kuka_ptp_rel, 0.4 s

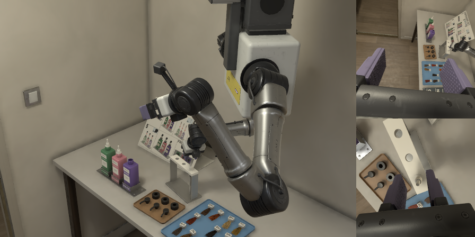R joints -33 -9 -6 117 -37 -80 -99, 202 -238 229, 10 -43 -90, -97 -23 0, 36. L joints 21 58 23 125 -70 88 -14, 389 354 779, 43 -75 -51, -86 -51 3, 94. Torso joints 763. Base. Camera 480 1437 1313, -12 -88 -46, -99 12 1

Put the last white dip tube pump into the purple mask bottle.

R: PTP_REL {A1 -0.18, A2 -0.22, A3 0.13, A4 -0.29, A5 -0.05, A6 0.39, A7 0.59}
